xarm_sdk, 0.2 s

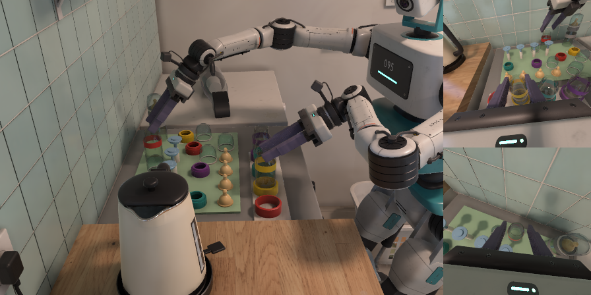R 780 -184 135, 64 5 -77, 7 -100 -1, 58. L 488 51 129, 85 -11 -51, -13 -99 0, 44. Base. Camera 738 1024 679, -12 -87 -47, -99 16 -4
right.set_servo_cartesian([779.9, -184.3, 135.3, -179.6, -39.8, 3.9])
right.set_gripper_position(387)
left.set_servo_cartesian([487.8, 50.5, 128.7, 179.8, -59.3, -7.4])
left.set_gripper_position(291)
base.move(0.0, 0.0, 0.0)

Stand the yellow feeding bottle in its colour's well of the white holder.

right.set_servo_cartesian([785.2, -183.4, 119.3, -180.3, -39.7, 4.8])
left.set_servo_cartesian([487.8, 50.5, 115.8, 179.9, -58.8, -7.5])
left.set_gripper_position(239)
